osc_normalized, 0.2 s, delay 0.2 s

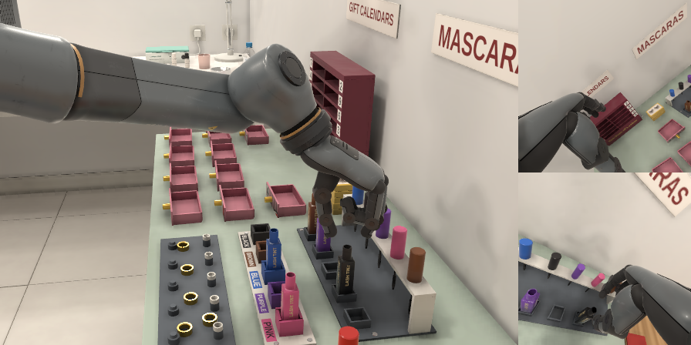R 633 -336 110, 0 0 -100, 96 -28 0, 17, tips 17 23 124, 26 70 125, 6 43 74, -13 40 67. L 544 113 392, 0 0 -100, -100 0 0, 96, tips 17 13 122, 29 -106 123, 6 -107 125, -18 -107 121. Base. Camera 442 -925 448, 11 91 -39, 99 -12 0

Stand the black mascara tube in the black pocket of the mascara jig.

[0.000, 0.000, 0.000, 0.000, 0.000, 0.000, 0.64, 0.000, 0.000, 0.000, 0.000, 0.000, 0.000, 0.000, 0.000, 0.000, 0.000, 0.000, 0.000, 0.000, 0.000, 0.000, 0.000, 0.000, 0.000, -1.00, 0.000, 0.000, 0.000, 0.000, 0.000, 0.000, 0.000, 0.000, 0.000, 0.000, 0.000, 0.000, 0.000, 0.000, 0.000]
